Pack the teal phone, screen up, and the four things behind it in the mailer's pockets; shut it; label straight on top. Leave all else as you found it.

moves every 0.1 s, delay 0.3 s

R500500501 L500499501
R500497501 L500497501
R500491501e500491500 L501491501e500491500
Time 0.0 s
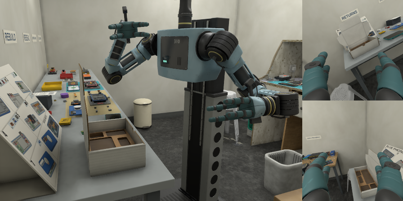C515 R475491469517507402402508484112t519434631i519566631m481566631r481434631e441545566 L547551411401507485489543590112t519566631i519434631m481434631r481566631e607554496

R501484501e500484500 L501484501e500484500
R501481501e501481501 L501481501e500480500
R501486501e501486501 L500486501e499485500
L500492501
hold
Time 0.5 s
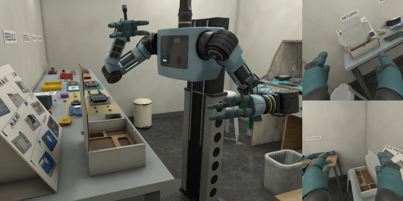C515 R475488469517507402402508484112t519434631i519566631m481566631r481434631e441542566 L547548411401507485489543590112t519566631i519434631m481434631r481566631e607550496

hold
hold
R493504506503499501500t500508500i500492500m500492500r500508500 L498492498502497497500t500492500i500509500m500509500r500491500
R485511511506497501500t500512500i500488500m500488500r500512500 L495485493505495492500t500488500i500512500m500512500r500488500e506496496
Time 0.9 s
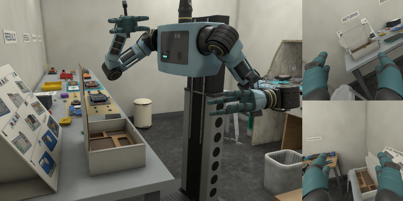C515 R475486469517507402402508484112t519434631i519566631m481566631r481434631e441540566 L547546411401507485489543590112t519566631i519434631m481434631r481566631e606548496

R471522519512494503500t500511500i500489500m500489500r500511500 L492473483511494486500t500488500i500512500m500512500r500488500e517493478
R459530526517492504500t500511499i500490499m500490499r500511499 L489464474516495481500t500489500i500511500m500511500r500489500e526491452
R450536531521490505500t500511500i500489500m500489500r500511500 L489457465522497478500t500489500i500511500m500511500r500489500e532486423
R446539534522489505500t500511500i500489500m500489500r500511500 L490454461525499477500t500489500i500511500m500511500r500489500e530478405
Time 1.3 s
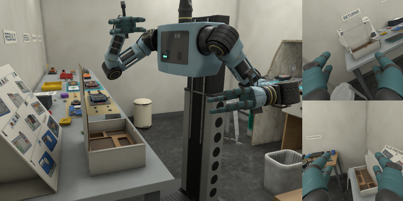C515 R472489471519513403402508482095t519445631i519556632m481556632r481444632e441539571 L546543409403514482489539591095t519555631i519444631m481444631r481556631e608547494

R445541535523488506500t500505500i500488500m500488500r500511500 L490456466524497481500t500489500i500511500m500511500r500489500e521475411
R444542536523487507500t500505500i500496500m500496500r500504500 L489460476520492484500t500489500i500511500m500511500r500489500e512477431
R444542537523487509500t500504500i500496500m500496500r500504500 L487464490516484488500t500489500i500511500m500511500r500489500e508480458
R444542538523488510500i500496500m500496500r500504500 L484468501512478490500t500488500i500511500m500511500r500489500e504486474
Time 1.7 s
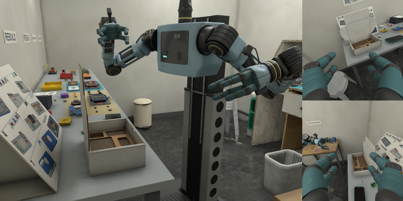C515 R454503481529538412404508472069t519457631i519542631m481542631r481457631e440535585 L543529397410543489494515599067t519541631i519458631m481458631r481542631e618541469

R445542537523488510500t500512499i500481498m500481498r500519498 L485473505509478493500t500488500i500512500m500512500r500488500e500491480
R449540535522489510500t500505500i500493500m500493500r500507500 L488478505507481495500t500488500i500512500m500512500r500488500e499493482
R457533528518491509500t500499500i500502500m500502500r500498500 L493486502505488497500t500494500i500513500m500513500r500487500
R468526521514493507500 L497492501t500494500i500506500m500506500r500494500
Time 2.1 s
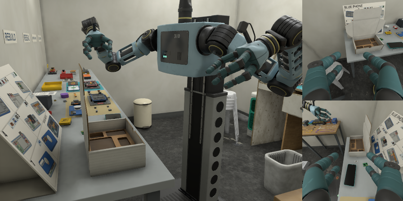C515 R438515491534558426408506462059t519462631i519537631m481537631r481463631e439530590 L539521396418554479478504597044t519528631i519468632m481468632r481532632e620536457

R481516514509496505500 Li500506500m500506500r500494500
R491508508 Lt500492498i500510497m500510497r500490497
Lt500498499i500502499m500502499r500498499
Li500501500m500501500r500499500
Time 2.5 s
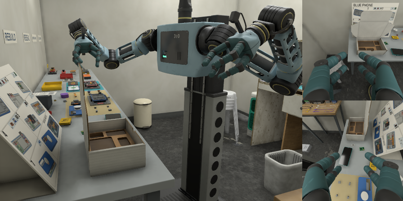C515 R427524499535571439411506455060t519462631i519538631m481538631r481462631e437527589 L537517396423557474468500595025t519520631i519479632m481479632r481521632e620534454

Lt500502501
hold
hold
hold
hold
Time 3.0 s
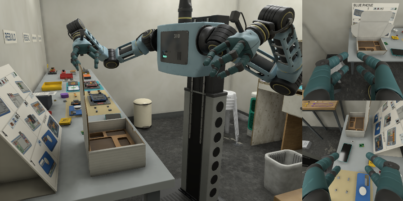C515 R426525500535573441411506455061t519461631i519539631m481539631r481461631e437526589 L537517396422557474468500595020t519518631i519482631m481482631r481518631e620534454

R501499502 L502499502
hold
hold
L501499501
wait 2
B504502505
B514508518
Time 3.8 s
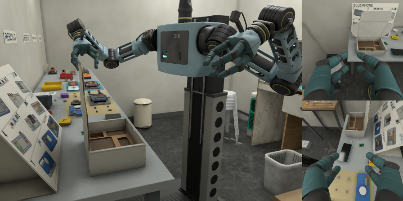C515 R426525500534573441411506455061t519461631i519539631m481539631r481461631e437526590 L537517396422557474468500595020t519518631i519482631m481482631r481518631e620535454

B528517534
B538524546
B540525550
B535521543
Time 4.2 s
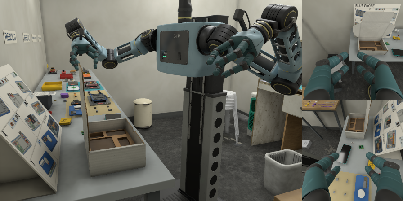C515 R425525490537572442413505451061t519461631i519539631m481539631r481461631e431526578 L542516393424557469463501593020t519518631i519482631m481482631r481518631e621535452

B523514528
R503497508
hold
hold
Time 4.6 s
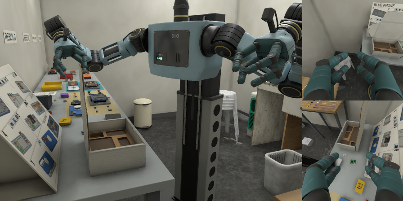C515 R424526455544573448420506440061t519461631i519539631m481539631r481461631e420526549 L552518373428558461452500588020t519518631i519482631m481482631r481518631e623535446

hold
hold
hold
hold
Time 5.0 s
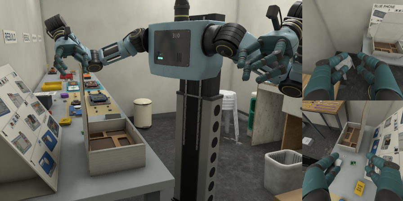C515 R425525459544573447420505440061t519461631i519539631m481539631r481461631e420526548 L552516377428557460452500588020t519518631i519482631m481482631r481518631e624535446

hold
hold
hold
hold
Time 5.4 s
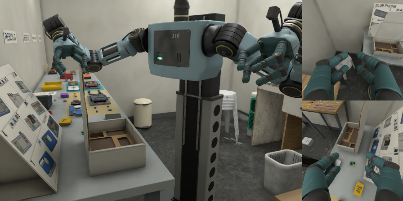C515 R425525458544573448420506440061t519461631i519539631m481539631r481461631e420526548 L552517375428557461452500588020t519518631i519482631m481482631r481518631e623535446

hold
hold
hold
R493505505502499502500
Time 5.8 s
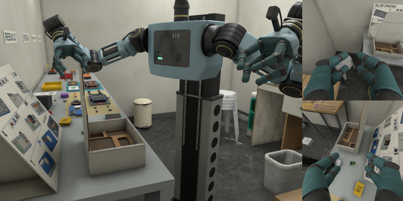C515 R424525458544573448420506440061t519461631i519539631m481539631r481461631e420526548 L552517375428557461452500588020t519518631i519482631m481482631r481518631e624535446

R483512508505497504500
R468522515509494508500
R455530521513492511500
R446536526516490514500e494486495
R441539528517490516500e493481496
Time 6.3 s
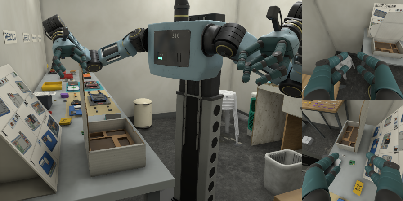C515 R422527459543575450421505439061t519461631i519539631m481539631r481461631e419525548 L552517375428557461452500588020t519518631i519482631m481482631r481518631e623535446

R438541529517489517500e493481494
R437541529517489518500
R436542528517488520500
R436542526517487522500
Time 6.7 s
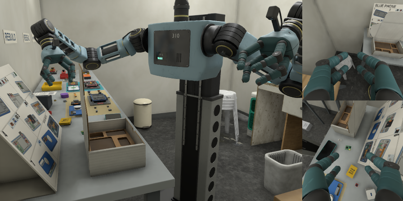C515 R405539466536587467427505432061t519461631i519539631m481539631r481461631e418521546 L552517375428557461452500588020t519518631i519482631m481482631r481518631e623535446

R440542524516487523500
R445541521514487523500
R458537516511490519500
R472531511508493515500
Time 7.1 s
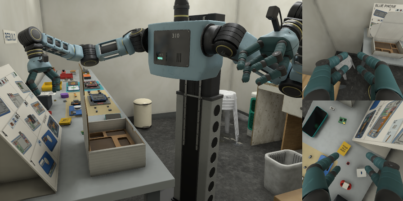C515 R385552475521597486435503424061t519461631i519539631m481539631r481461631e416518542 L552517375428557461452500588020t519518631i519482631m481482631r481518631e623535446

R485521506
R493511503
hold
R499501501500499501500
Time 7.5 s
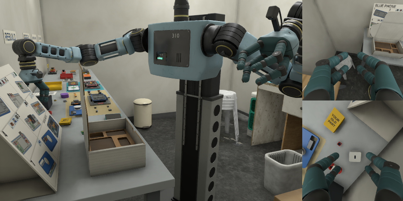C515 R371563480503600499443501418061t519461631i519539631m481539631r481461631e417519540 L552517375428557461452500588020t519518631i519482631m481482631r481518631e623535446

hold
hold
R501499500
hold
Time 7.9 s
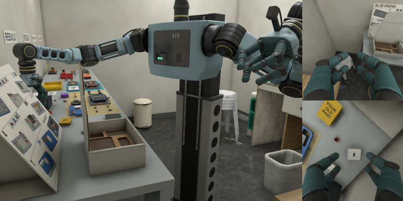C515 R370565480500600500444500417061t519461631i519539631m481539631r481461631e417519540 L552517375428557461452500588020t519518631i519482631m481482631r481518631e623535446

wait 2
R500508500500503500500
R499516499499505501500
R499526499499506501500
R499530499500505501500
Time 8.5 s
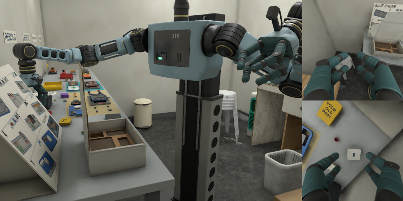C515 R370566480500600500444500417061t519461631i519539631m481539631r481461631e417519540 L552517375428557461452500588020t519518631i519482631m481482631r481518631e623535446

R499529499
R500525500500502500500
R500517501
R501509501
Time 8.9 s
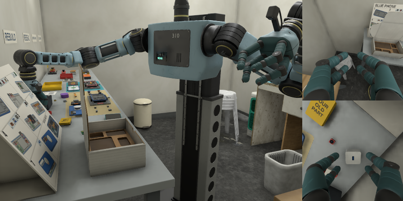C515 R370574479500600500439500420061t519461631i519539631m481539631r481461631e418522539 L552517375428557461452500588020t519518631i519482631m481482631r481518631e623535446

hold
Rt500506500i500494500m500494500r500506500
Rt500512500i500488500m500488500r500512500
Rt500512500
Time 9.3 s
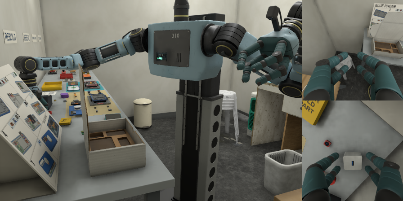C515 R370578479500600500439500421061t519461631i519539631m481539631r481461631e418524539 L552517375428557461452500588020t519518631i519482631m481482631r481518631e623535446

hold
Rt500505499i500492498m500492498r500508498
Rt500510497i500484496m500484496r500516496
Rt500515495i500476492m500476492r500523492
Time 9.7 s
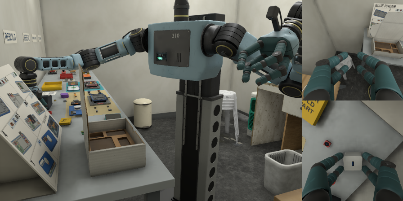C515 R370578479500600500439500421040t519473631i519529631m481529631r481471631e418524539 L552517375428557461452500588020t519518631i519482631m481482631r481518631e623535446

Rr500523493
Rm500477492
Rt500508498i500485496m500484496r500515496
hold
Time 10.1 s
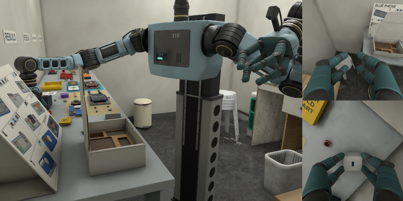C515 R370578479500600500439500421035t519475630i519526631m481527631r481473631e418524539 L552517375428557461452500588020t519518631i519482631m481482631r481518631e623535446

hold
R501492500
R502484500
R508476499500503500500
R517472499500506500500
R531469497500510500500
R545466495500512500500t500510498i500484495m500482495r500517495e500495520
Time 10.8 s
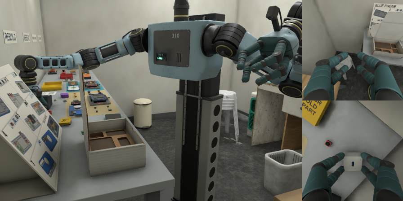C515 R370575479500600500438500421036t519475630i519526631m481527631r481473631e418523539 L552517375428557461452500588020t519518631i519482631m481482631r481518631e623535446

R555465493500513500500t500511497i500481494m500480494r500519494
R561464490500513499500t499513497i500479494m500478493r500521494
R563465484500511499500t499513496i500478493m500477492r500523493e498494501
R562466478500509499500e495486492
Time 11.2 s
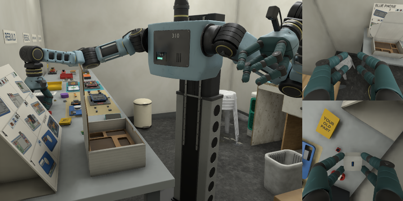C515 R381565477499600499430499429035t519475630i519526631m481527631r481473631e418521545 L552517375428557461452500588020t519518631i519482631m481482631r481518631e623535446

R558468473500507499500e493479484
R552470471500506499500e492473479
R543475475500505499500e494476480
R532481482500504499500e496482483
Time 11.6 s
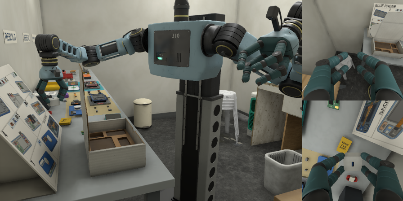C515 R400554471498600499423498437035t519475630i519526631m481527631r481473631e417518544 L552517375428557461452500588020t519518631i519482631m481482631r481518631e624535446

R520488490500503499500e498490489
Rt500511497i500482494m500480494r500519494e499495494
R504497499500501499500t500508498i500485496m500484495r500515496
hold
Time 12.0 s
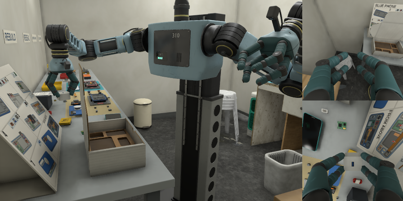C515 R411548464499600500420499440035t519475630i519526631m481527631r481473631e415512539 L552517375428557461452500588020t519518631i519482631m481482631r481518631e623534446

hold
Rm500484496
B499501500
B493507500
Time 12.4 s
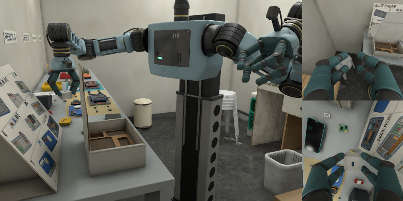C515 R412547464500600500419500441035t519474630i519526631m481527631r481473631e415512538 L552517375428557461452500588020t519518631i519482631m481482631r481518631e623535446

B483517500
B473528500
B468533500
B470530500
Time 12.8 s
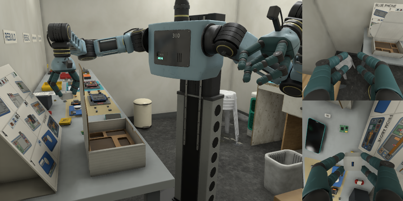C515 R415548464501600500419500441035t519474630i519526631m481527631r481473631e419511538 L554517375429558461452501588020t519518631i519482631m481482631r481518631e628535446

B479521500
B491509500
hold
hold
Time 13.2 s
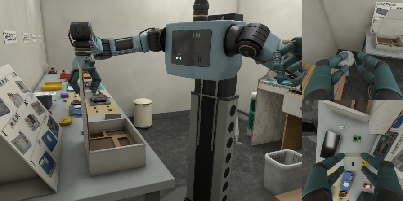C515 R436546463499600500419499441035t519474630i519526631m481527631r481473631e436512538 L576517375428557461452500588020t519518631i519482631m481482631r481518631e645535446

hold
hold
hold
hold
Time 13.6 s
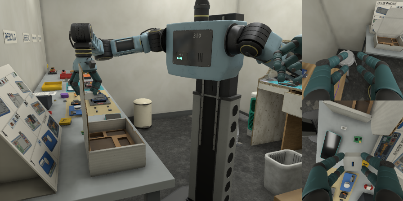C515 R433548464500600500419500441035t519474630i519526631m481527631r481473631e436512538 L572517375428558461452500588020t519518631i519482631m481482631r481518631e645534445

hold
R500501501
R506502499500503500500
R514504498500507500500
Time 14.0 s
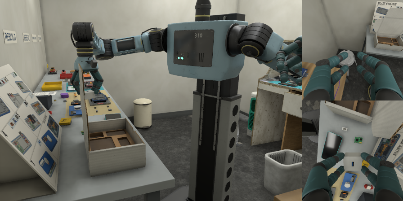C515 R434547463500600500419500441035t519474630i519526631m481527631r481473631e437512538 L574517375428557461452500588020t519518631i519482631m481482631r481518631e645535446

R523507499500511500500
R530509501500514500500
R535509497500515500500e501505495
R536508489500514500500e500498488
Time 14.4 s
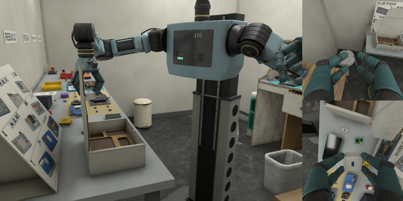C515 R437548463500600500416500446035t519474630i519526631m481527631r481473631e437512537 L574517375428557461452500588020t519518631i519482631m481482631r481518631e645535446

R536507474500512499500e502499471
R536507461500510499500t500510498i501483495m501481495r501518495e505500457
R533509447500507499500t500509499i501485496m501483496r501516496e510502445
R528509439499505500500t499509498i501484495m501482495r501517495
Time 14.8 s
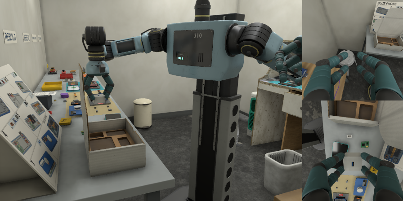C515 R448551460499600500409499459035t519474630i519526631m481527631r481473631e437513534 L574517375428557461452500588020t519518631i519482631m481482631r481518631e645534446

R521511439499503500500t499511497i501482494m501480494r501520494
R514513444t499513496i501479493m501478493r501522493
R508514458i501478493m501477492r501523492
R503515472m501477492r501523492
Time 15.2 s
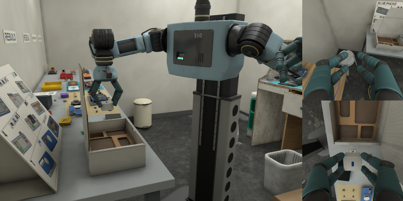C515 R457554443500600501406501465035t519474631i519526631m481527631r481473631e441514516 L574517375428557461452500588020t519518631i519482631m481482631r481518631e645535446

R501511485m501477492
hold
Rt500511497i501482495m501480494r501519494
Rt500508498i501485496m501484495r501516496
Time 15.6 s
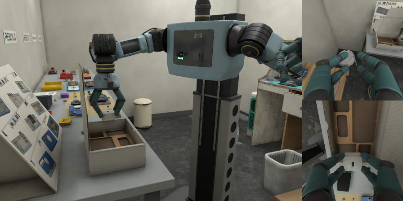C515 R459559431500600501406501466035t518475630i519526631m481527631r481473631e446514506 L574517375428557461452500588020t519518631i519482631m481482631r481518631e645535446

Ri501485496m501484495r501516496
Ri501485496r501516496
Ri501485496m501484496r501516496
hold
hold
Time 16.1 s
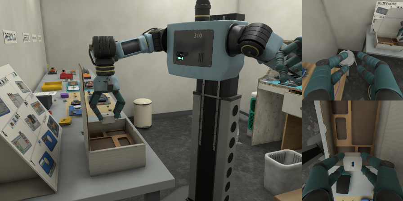C515 R459560430500600500406500466035t519474630i519526631m481527631r481473631e446515505 L574517375428557461452500588020t519518631i519482631m481482631r481518631e645535446

hold
R496504499
R492508498
R490513496
R490516497
R493518498
R496519499
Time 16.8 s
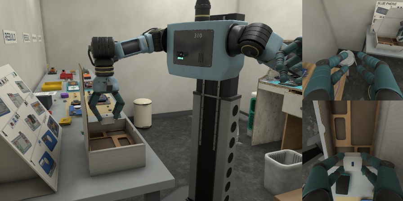C515 R458561430500600500406500466035t519474630i519526631m481527631r481473631e446515505 L574517375428557461452500588020t519518631i519482631m481482631r481518631e645535446

R498518500
R499516501t500507499i501489497m501488497r501512497
R499511501t500502499i500496499m500496499r500504499
R500506502t500499500i500501500m500501500r500499500
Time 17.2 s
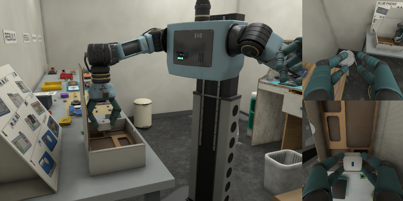C515 R456568429500600500406500466035t519474630i519526631m481527631r481473631e447517505 L574517375428557461452500588020t519518631i519482631m481482631r481518631e645535446

Rt500497500i500503500m500503500r500497500
Rt500495500i500505500m500505500r500495500
Rt500493500i500506500m500506500r500494500
Rt500495500m500504500r500496500
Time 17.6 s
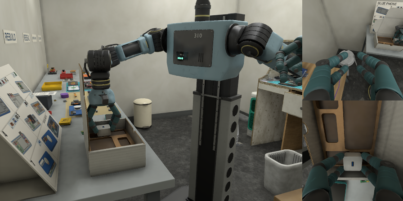C515 R455570429500600500406500466038t519473631i519528631m481529631r481471631e447519505 L574517375428557461452500588020t519518631i519482631m481482631r481518631e645535446

Rm500502500r500498500
R500500501500501501500i500501500
R501499501498501505500
R502498502497501509500
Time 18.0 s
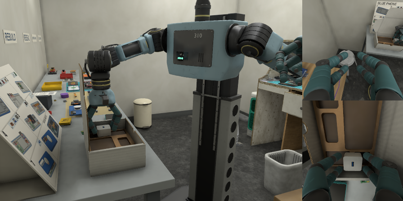C515 R455570429500600500406500466050t519467631i519533631m481534631r481466631e447519505 L574517375428557461452500588020t519518631i519482631m481482631r481518631e645535446

R503497502494501515500
R504496503493501520500t500505500i500495500m500495500r500505500
R505496503492501523500
R505496503492500524500e498494500
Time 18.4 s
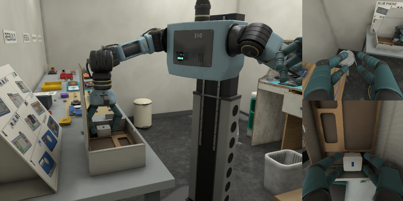C515 R456570429492600497406492467051t519466631i519534631m481534631r481466631e447519506 L574517375428557461452500588020t519518631i519482631m481482631r481518631e645535446

R503497502492500523500t500504500i500495500m500495500r500505500
R500497501492500522500t500502500i500499500m500498500r500502500
R498496501493500519500t500504500i500494499m500494499r500507499
R496492501494500516500t500504500i500496500m500496500r500504500
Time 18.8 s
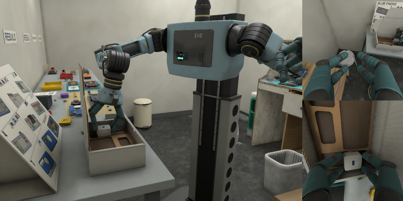C515 R456569429468594489411466469041t519472631i519529631m481529631r481471631e446517507 L574517375428557461452500588020t519518631i519482631m481482631r481518631e645535446

R496487501496500514500i500496500m500496500r500505500
R495484500496500512500t500504501i500496501m500496501r500504501
R494488499497500511500t500504500i500496500m500496500r500504500
R492494499497500509500t500504500i500496500m500496500r500504500
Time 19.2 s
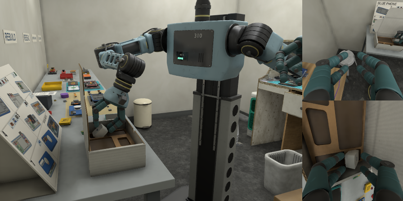C515 R455568429452586483418450472033t519475631i519525630m481525631r481476631e446516506 L574517375428557461452500588020t519518631i519482631m481482631r481518631e645535446

R492500498t500504499i500493498m500493498r500507498
R492504499t500502500i500498500m500498500r500501500
R492505499t500505499i500492498m500492498r500508498
R492506499t500509497i500486495m500486495r500514495
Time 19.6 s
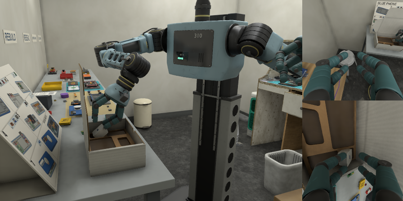C515 R453564428443580481425440474024t519480631i519521631m481521631r481480631e446515505 L574517375428557461452500588020t519518631i519482631m481482631r481518631e645535446

R491506498t500509497i500485495m500485495r500514495
R492506498t500503499i500493498m500493498r500506498
R494506499t500490503i500511504m500511504r500488504
R496507500t500487504
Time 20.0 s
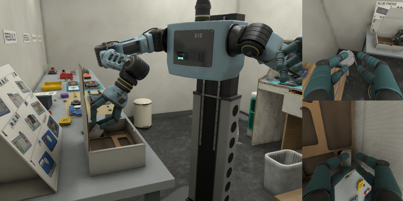C515 R451566427442579480425439474006t519488629i519510628m481510628r481491628e446516505 L574517375428557461452500588020t519518631i519482631m481482631r481518631e645535446

R497508501t500485505r500488504
R500498501t500489503
hold
Rt499500500
